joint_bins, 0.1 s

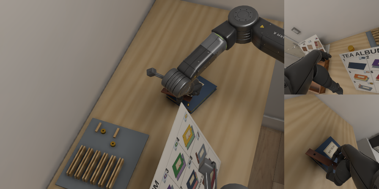R joints 91 59 -98 96 -102 115 -15, 415 -422 49, 0 0 -100, -63 -77 0, 9, tips 17 30 107, 18 63 109, 6 45 63, -10 43 56, -22 42 51. L joints 91 27 -45 86 51 -107 38, 587 171 318, 0 0 -100, -100 0 0, 96, tips 15 12 123, 21 -106 124, 4 -106 125, -13 -107 122, -28 -104 102. Torso joints 243. Base. Camera 649 405 1116, -6 -63 -78, -99 13 -2

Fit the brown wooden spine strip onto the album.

132 127 120 128 136 125 139 0 128 128 128 128 128 128 128 128 128 128 128 128 128 128 128 128 128 128 128 128 128 128 255 128 128 128 128 128 128 128 128 128 128 128 128 128 128 128 128 128 128 128
